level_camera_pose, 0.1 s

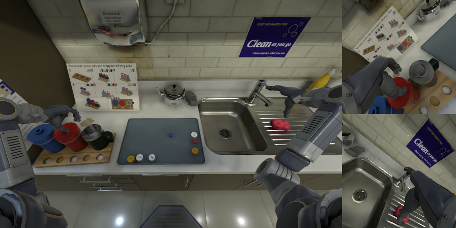R 484 427 428, 0 98 21, -1 -21 98, 96, tips -12 -11 117, 26 138 102, 4 140 113, -16 134 108, -36 121 88. L -442 466 345, 0 100 0, -17 0 -99, 47, tips 15 -16 124, 23 -77 125, 6 -77 126, -10 -41 61, -22 -40 57. Base. Head 0 49. Camera 651, 0 75 66, 100 0 0
R621607357500598521499479598096t500500500i500500500m500500500r500500500l500500500 L389616336500600500483500401047t500500500i500500500m500500500r500500500l500500500 B500500500 E500500

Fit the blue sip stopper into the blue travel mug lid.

Ri500501499m499500500r500499500 L403616338501600500483500401046t500499500m501500500r500500502l500500501
